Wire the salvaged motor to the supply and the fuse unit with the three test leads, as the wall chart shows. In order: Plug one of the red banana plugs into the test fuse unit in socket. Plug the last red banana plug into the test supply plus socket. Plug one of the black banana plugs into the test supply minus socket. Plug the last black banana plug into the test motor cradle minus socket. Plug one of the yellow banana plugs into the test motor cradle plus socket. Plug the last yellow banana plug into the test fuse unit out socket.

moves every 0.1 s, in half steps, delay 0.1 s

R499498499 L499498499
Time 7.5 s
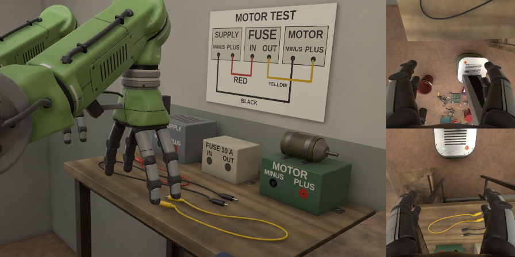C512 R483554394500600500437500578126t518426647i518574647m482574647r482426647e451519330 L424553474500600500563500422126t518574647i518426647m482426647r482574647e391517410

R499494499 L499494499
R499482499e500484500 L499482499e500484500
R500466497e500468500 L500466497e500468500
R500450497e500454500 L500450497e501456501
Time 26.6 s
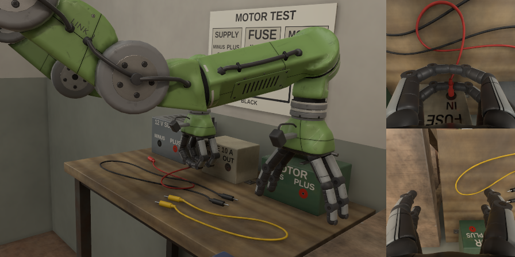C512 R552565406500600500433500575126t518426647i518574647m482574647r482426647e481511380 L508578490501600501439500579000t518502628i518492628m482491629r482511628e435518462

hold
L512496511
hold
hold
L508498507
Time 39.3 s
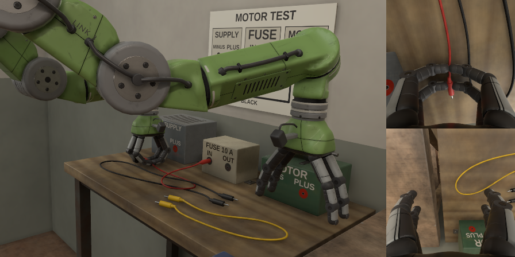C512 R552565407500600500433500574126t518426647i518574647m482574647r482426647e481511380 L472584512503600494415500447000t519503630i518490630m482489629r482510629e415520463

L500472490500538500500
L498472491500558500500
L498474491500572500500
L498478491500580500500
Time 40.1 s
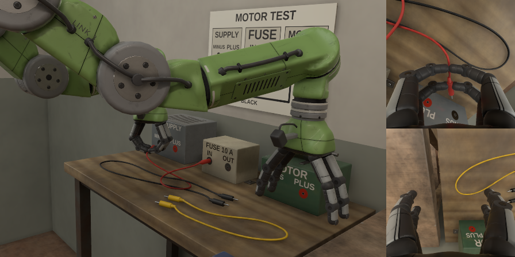C512 R552565407500600500433500574126t518426647i518574647m482574647r482426647e481511380 L473575510498600495406500534000t519503630i518489630m482489629r482510629e416519462

L513502510500568500500
L513508510500550500500
L512512508502534499500
L509508505502518499500
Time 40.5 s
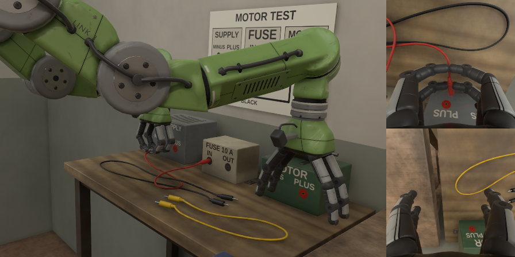C512 R552565407500600500433500574126t518426647i518574647m482574647r482426647e481511380 L476576512496600496429500571000t519503630i518489630m482489629r482510629e419519465

L507504502
hold
hold
L497500500
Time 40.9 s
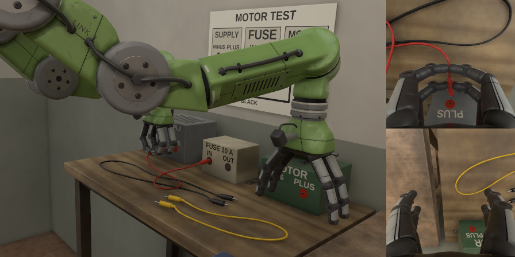C512 R552565407500600500433500574126t518426647i518574647m482574647r482426647e480511380 L478577512497600497433500574000t519503630i518489630m482489629r482510629e421520465

hold
hold
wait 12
L500498503500508500500
L502500506498518501500
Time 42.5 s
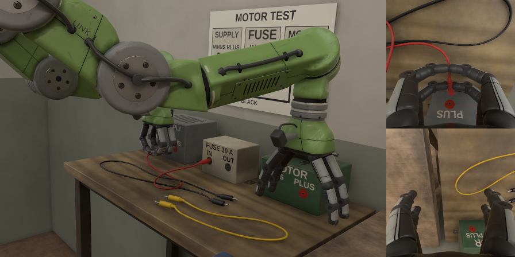C512 R552565407500600500433500574126t518426647i518574647m482574647r482426647e480511380 L478577513497600497433500574000t519503630i518489630m482489629r482510629e421520465

L503500507498522501500
L505500509498520501500
L505498509
L508498509
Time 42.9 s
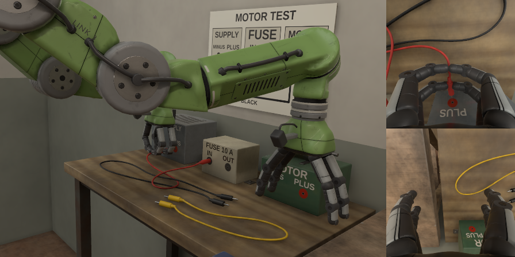C512 R552565407500600500433500574126t518426647i518574647m482574647r482426647e480511380 L479577514495600496443501582000t519503630i518489630m482489629r482510629e423519467

L509498508
L508500507
L507498505
L504498505
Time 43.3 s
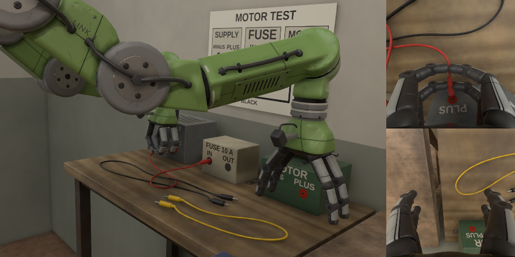C512 R552565407500600500433500574126t518426647i518574647m482574647r482426647e480511380 L480578516495600496445501583000t519503630i518489630m482489629r482510629e425518469

hold
L501498502
hold
hold
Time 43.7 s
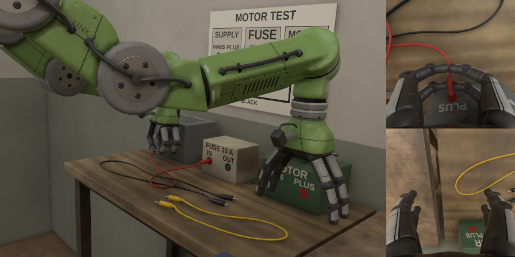C512 R552565407500600500433500574126t518426647i518574647m482574647r482426647e480511380 L481577517495600496444500583000t519503630i518489630m482489629r482510629e425518469

L503498503502496499500
L507498505502492499500
L511498507502490499500
L512496508502492499500
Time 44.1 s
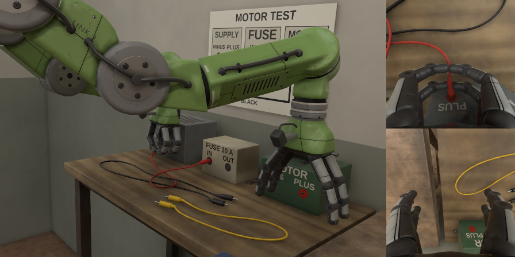C512 R552565407500600500433500574126t518426647i518574647m482574647r482426647e481511380 L482578517496600497442500581000t519503630i518489630m482489629r482510629e426518470

L510496510502494499500
L513496513
L515496516500496500500
L518496516
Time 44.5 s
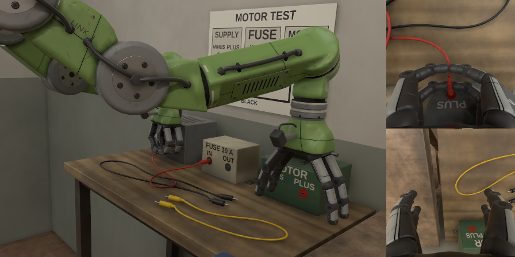C512 R552565406500600500433500574126t518426647i518574647m482574647r482426647e481511380 L483578518496600497439500579000t519503630i518489630m482489629r482510629e427518471

hold
hold
L510496510
hold
L508496507
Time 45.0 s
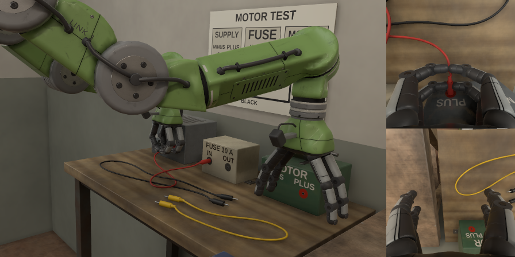C512 R552565406500600500433500574126t518426647i518574647m482574647r482426647e481511380 L483578519495600497439500579000t519503630i518489630m482489629r482510629e428517472

L504496505
L501496502
L500496500
hold
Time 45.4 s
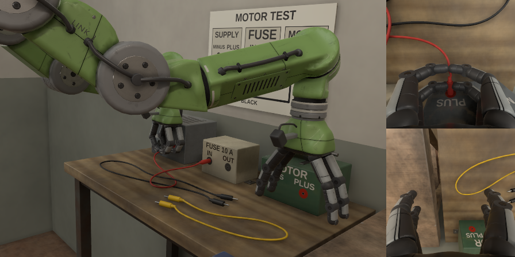C512 R552565407500600500433500574126t518426647i518574647m482574647r482426647e481511380 L483578518496600497438500579000t519503630i518489630m482489629r482510629e427517471

hold
hold
L500498500t500512501i500497501m500497502r500504502
Lt500520500i500491501m500490502r500511502
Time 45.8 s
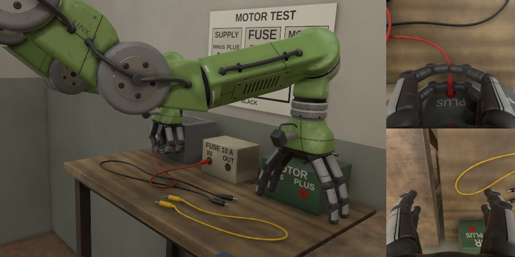C512 R552565407500600500433500574126t518426647i518574647m482574647r482426647e481511380 L483578518495600497438500579000t519503630i518489630m482489629r482510629e427517471

L499498498t500522500i500488501m500489502r500513502
Lt500511501i500492501m500490501e497508500
Lt500500501i500498500m500498500r500502500
L496496498t500495501r500498500
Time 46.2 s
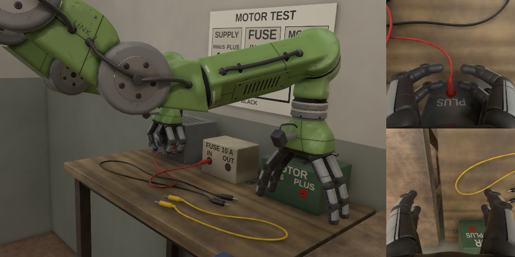C512 R552565407500600500433500574126t518426647i518574647m482574647r482426647e481511380 L484578518496600497438500579028t519524630i518480631m482478631r482522631e427518471

L489488493t500496500
L483478485m500502500
L478462469500504500500
L477450452500512500500
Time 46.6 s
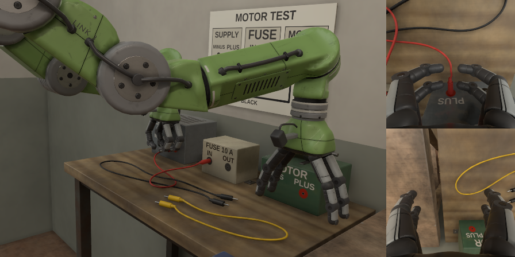C512 R552565407500600500433500574126t518426647i518574647m482574647r482426647e480511380 L481574516496600497438500579022t519519631i518481631m482480631r482519631e425518469

L499452429500524500500e485500469
L526466412498534501500e500500472
L551482404498542501500e515496475
L564494407498548501500e529494482
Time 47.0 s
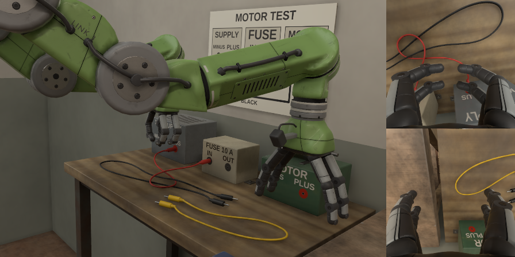C512 R552565407500600500433500574126t518426647i518574647m482574647r482426647e480511380 L483566501496600498454499589022t519519631i518481631m482481631r482519631e422518463

Re501500502 L568500409498550501500e536498484
L566500410498552501500
L566498410497552500500
L568498412497552500500
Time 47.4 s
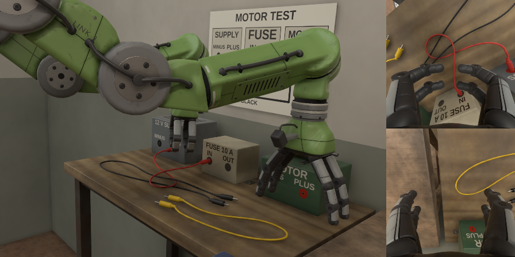C512 R552565407500600500433500574126t518426647i518574647m482574647r482426647e481511380 L499566480494600500493499600022t519519631i518481631m482481631r482519631e431517458

L568500412499550498500
L568506412499548498500
L563522418500542500500
L554538430499534498500
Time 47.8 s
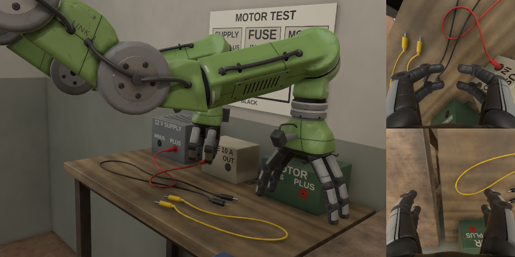C512 R552565407500600500433500574126t518426647i518574647m482574647r482426647e480511380 L512567465494600502524500597022t519519631i518481631m482481631r482519631e439515454

L538548451499524498500
L521546472499516498500
L508532488
L501516494
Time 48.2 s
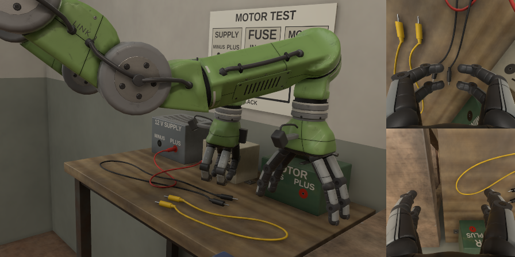C512 R553565407500600500433500574126t518426647i518574647m482574647r482426647e480511380 L520576455493600503540500592022t519519631i518481631m482481631r482519631e447514450

L497504500500500497500
hold
hold
hold
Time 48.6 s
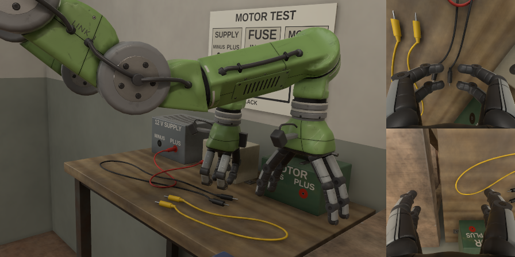C512 R552565407500600500433500574126t518426647i518574647m482574647r482426647e480511380 L520578455494600503540500592022t519519631i518481631m482481631r482519631e447514450

hold
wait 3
L494510502
L493520503
L491526505500502500500
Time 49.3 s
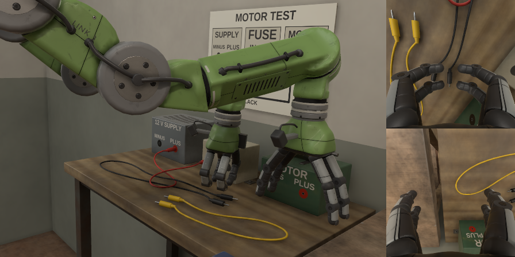C512 R552565407500600500433500574126t518426647i518574647m482574647r482426647e480511380 L520580455494600503540500592022t519519631i518481631m482481631r482519631e446515450

L494522505
L499518508
L503514513
L503510513
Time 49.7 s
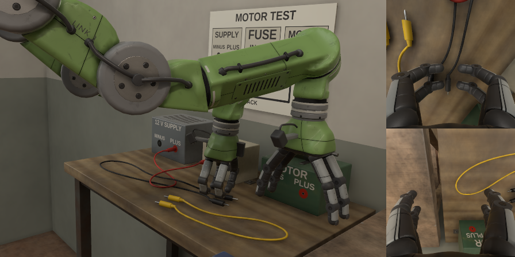C512 R552565407500600500433500574126t518426647i518574647m482574647r482426647e480511380 L520584457494600503541500591022t519519631i518481631m482481631r482519631e446516451

L500508510
L501506507
L498506504
L498504501
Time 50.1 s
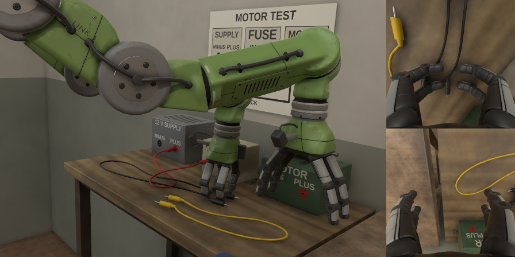C512 R552565407500600500433500574126t518426647i518574647m482574647r482426647e480511380 L521586459494600503541500591022t519519631i518481631m482481631r482519631e448515451

hold
hold
hold
Lt500496500i500505500m500505500r500495500
hold
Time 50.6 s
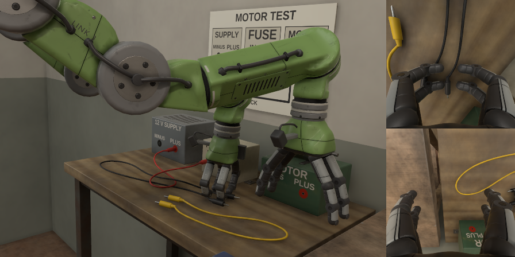C512 R552565407500600500433500574126t518426647i518574647m482574647r482426647e481511380 L521586459494600503541500591022t519519631i518481631m482481630r482519630e448515451

Lt500496500i500505500r500495500
Lt500497500i500505500m500504501r500495501
Lt500497500i500505500m500504501
Lt500497500i500505500m500504501r500496501
